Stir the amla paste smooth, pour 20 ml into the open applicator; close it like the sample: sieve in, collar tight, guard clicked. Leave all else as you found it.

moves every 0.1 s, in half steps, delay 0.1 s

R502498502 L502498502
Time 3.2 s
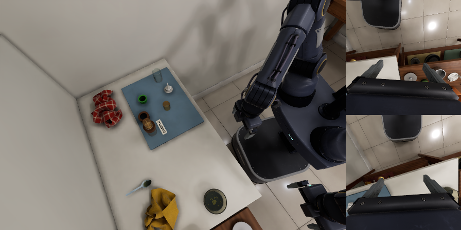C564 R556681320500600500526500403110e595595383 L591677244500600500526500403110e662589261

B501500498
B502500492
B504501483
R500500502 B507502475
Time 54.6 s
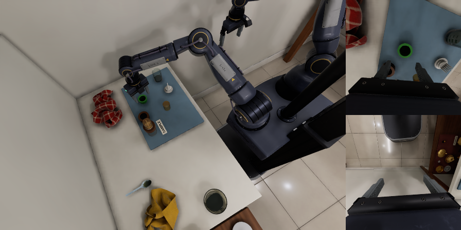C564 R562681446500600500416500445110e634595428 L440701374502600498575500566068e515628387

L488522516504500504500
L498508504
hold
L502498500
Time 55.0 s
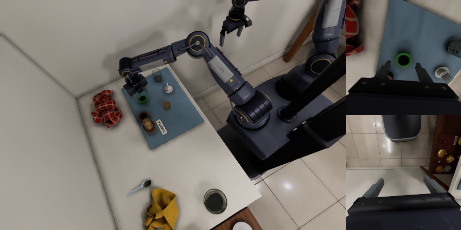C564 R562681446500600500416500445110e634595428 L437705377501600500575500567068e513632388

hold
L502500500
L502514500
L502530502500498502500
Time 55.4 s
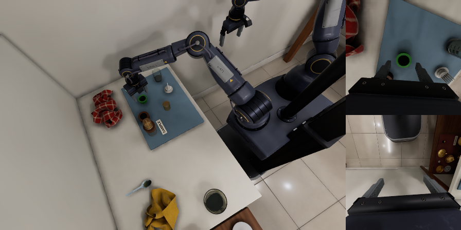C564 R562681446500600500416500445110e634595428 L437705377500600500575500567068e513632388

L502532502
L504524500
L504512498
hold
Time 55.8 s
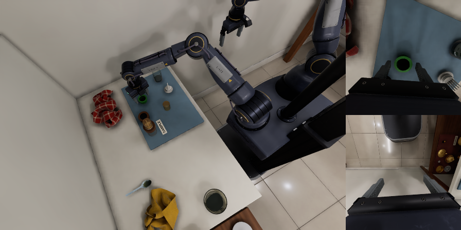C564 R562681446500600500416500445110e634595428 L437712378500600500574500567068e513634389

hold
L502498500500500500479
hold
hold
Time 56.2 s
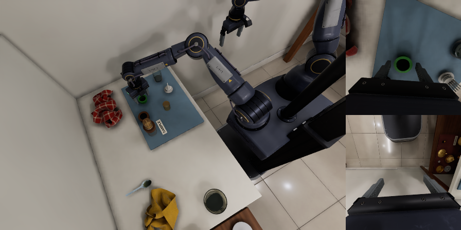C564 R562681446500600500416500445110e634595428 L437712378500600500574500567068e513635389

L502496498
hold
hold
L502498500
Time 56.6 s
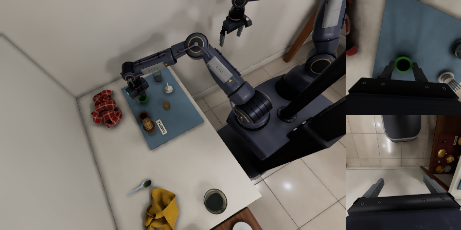C564 R562681446500600500416500445110e634595428 L437712378500600500574500567051e513635389

hold
hold
hold
hold
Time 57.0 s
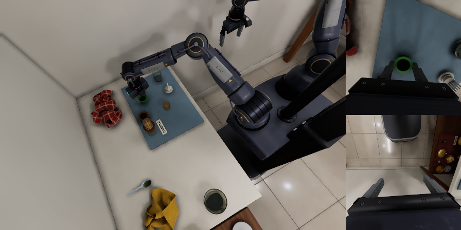C564 R562681446500600500416500445110e634595428 L437712378500600500574500567051e513635389

hold
hold
hold
L506488504
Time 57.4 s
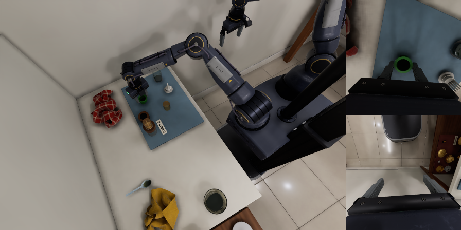C564 R562681446500600500416500445110e634595428 L437712378500600500574500567051e513635389

L508476512
L518458528
L529442548e534478517
L541430569e548474525
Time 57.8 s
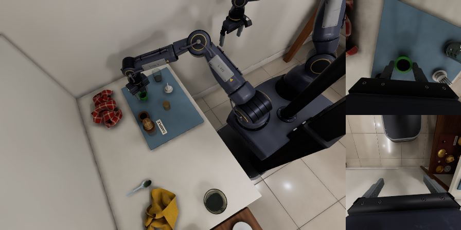C564 R562681446500600500416500445110e634595428 L440704384500600500574500567051e517631391

L549428585e554474527
L556432595e556476525
L556442593e550484523
L551464585e542494521
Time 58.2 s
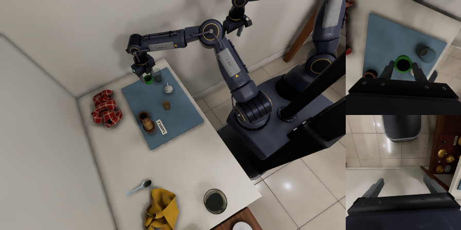C564 R562681446500600500416500445110e634595428 L451691403499600500574500567051e529626396

L543484573e534502521
L531500550
L516504526
L508504510
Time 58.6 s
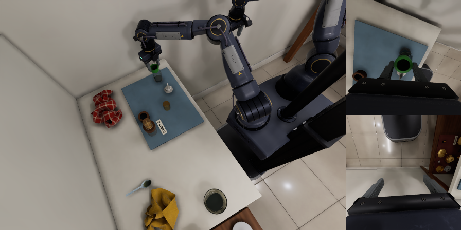C564 R562681446500600500416500445110e634595428 L457689414500600500574500567051e534626400

hold
hold
hold
hold
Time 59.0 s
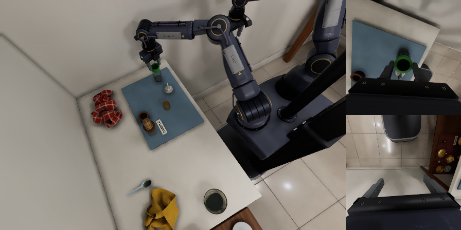C564 R562681446500600500416500445110e634595428 L457690415500600500574500567051e535626400

hold
hold
L500498498
hold
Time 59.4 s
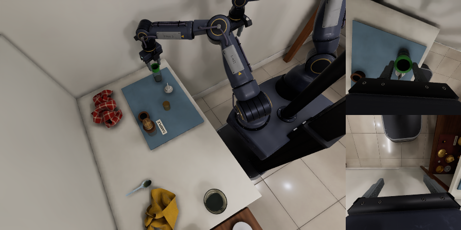C564 R562681446500600500416500445110e634595428 L457690415500600500574500567051e534626400

hold
L502498498
hold
hold
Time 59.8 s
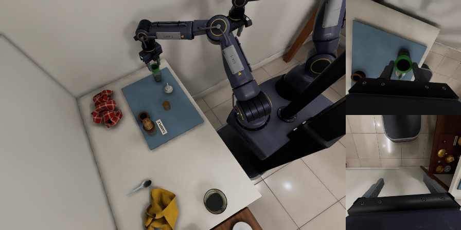C564 R562681446500600500416500445110e634595428 L457690414500600500574500567051e534626400

L504502500
L504510500
L504518500
L504524500
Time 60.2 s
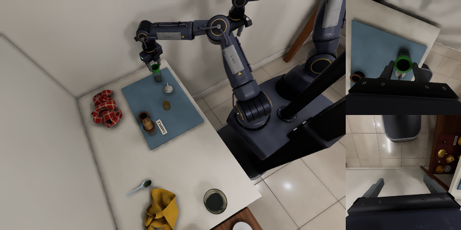C564 R562681446500600500416500445110e634595428 L457691415500600500574500567051e535626400

L502528500
L502530500
L502522498
L502512498
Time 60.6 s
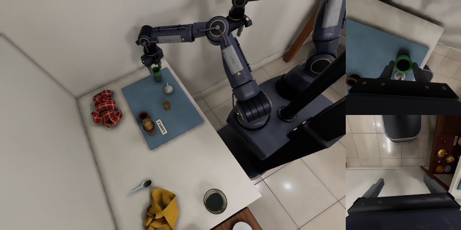C564 R562681446500600500416500445110e634595428 L457698415500600500574500567051e534629402

L502504498
L502500500500500500511
L502498500
hold
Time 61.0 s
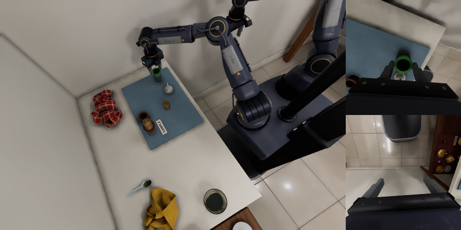C564 R562681446500600500416500445110e634595428 L458699415500600500574500567052e534629402

hold
hold
hold
L504490496500502500500
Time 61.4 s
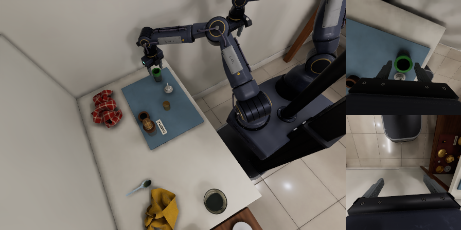C564 R562681446500600500416500445110e634595428 L458699415500600500574500567062e534629402

L510482490500506500500
L522474474500514500500
L533474455500524500492e534466493
L547482437500536500500e544456489
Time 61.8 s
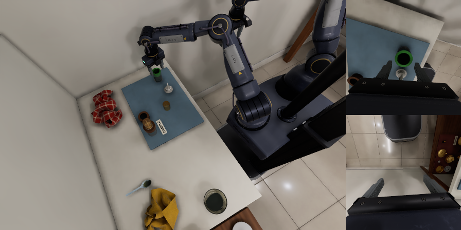C564 R562681446500600500416500445110e634595428 L460695411500600500579500562062e536626401

L557496427500542500500e548450483
L553508431500540500500e540458481
L543514445500532500500
L527514468500520500500
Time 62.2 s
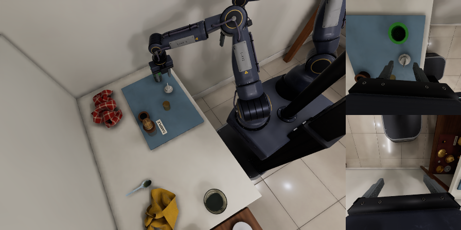C564 R562681446500600500416500445110e634595428 L472696396500600501594500535054e547615397

L514512482498510500500
L506506494
hold
hold
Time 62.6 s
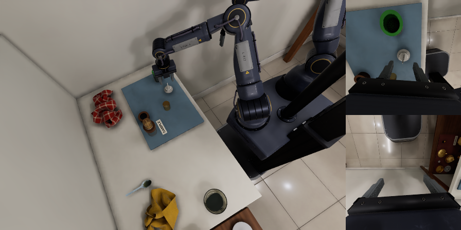C564 R562681446500600500416500445110e634595428 L474697394500600500595500531054e548614396

hold
L502510498
L502524498
L502542498
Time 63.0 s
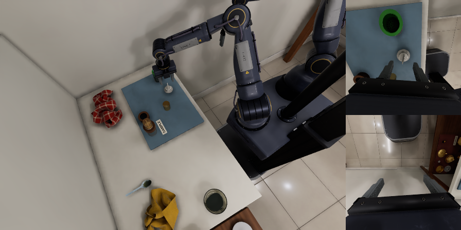C564 R562681446500600500416500445110e634595428 L474700394500600500595500531054e548615397

L502556500502498498500
L502560500
L502552498500500500500
L502538498
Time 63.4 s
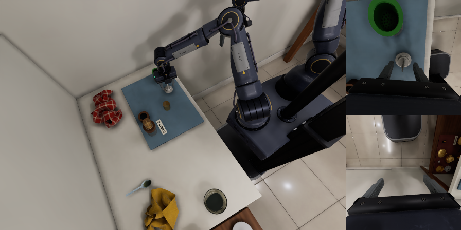C564 R562681446500600500416500445110e634595428 L474711394501600501595499532054e545618398

L502520500
L502508500
hold
hold
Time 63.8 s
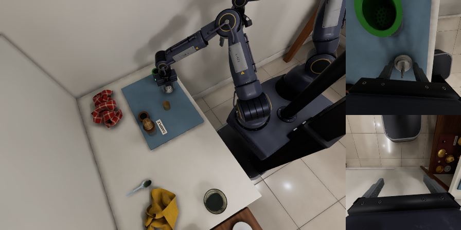C564 R562681446500600500416500445110e634595428 L474715394501600500595499531054e543620400

L502498500500500500479
hold
hold
L500498498
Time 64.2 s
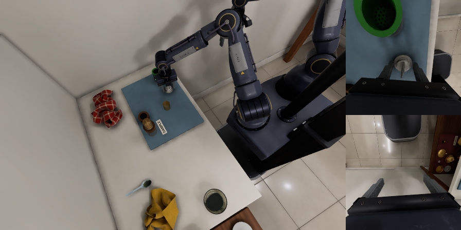C564 R562681446500600500416500445110e634595428 L474715394501600500595499531042e543620400

hold
hold
hold
L502498500500500500496
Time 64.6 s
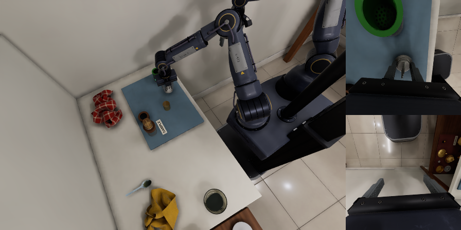C564 R562681446500600500416500445110e634595428 L474715394501600500595499531037e543620400

hold
L502498498
L502498498
L502496498
